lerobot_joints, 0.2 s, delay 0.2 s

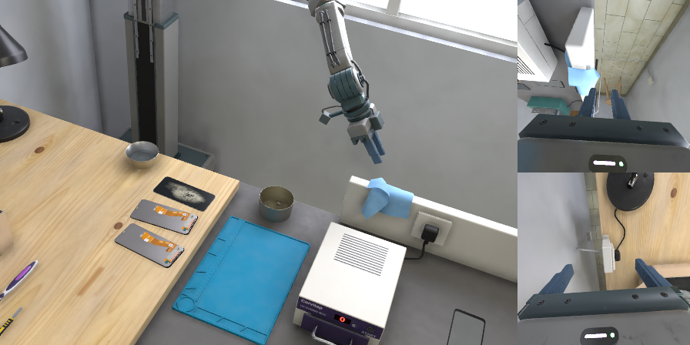R joints 48 0 68 0 -115 0, 723 -239 285, 0 0 -100, 0 100 0, 110. L joints -8 67 59 38 -58 76, 352 929 168, -1 58 -82, -100 -1 0, 26. Torso joints 919. Camera 1561 995 1060, -73 -23 -65, -37 92 9
{"right_j1.pos": 47.8, "right_j2.pos": 0.1, "right_j3.pos": 67.5, "right_j4.pos": 0.1, "right_j5.pos": -115.3, "right_j6.pos": 0.0, "right_grip.pos": 100, "left_j1.pos": -8.1, "left_j2.pos": 67.4, "left_j3.pos": 58.8, "left_j4.pos": 38.0, "left_j5.pos": -57.7, "left_j6.pos": 76.3, "left_grip.pos": 24, "t1.pos": 919.1}

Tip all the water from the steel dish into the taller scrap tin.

{"right_j1.pos": 47.8, "right_j2.pos": 0.1, "right_j3.pos": 67.6, "right_j4.pos": 0.1, "right_j5.pos": -115.3, "right_j6.pos": 0.0, "right_grip.pos": 100, "left_j1.pos": -11.2, "left_j2.pos": 68.7, "left_j3.pos": 62.1, "left_j4.pos": 39.2, "left_j5.pos": -58.4, "left_j6.pos": 79.5, "left_grip.pos": 24, "t1.pos": 919.1}
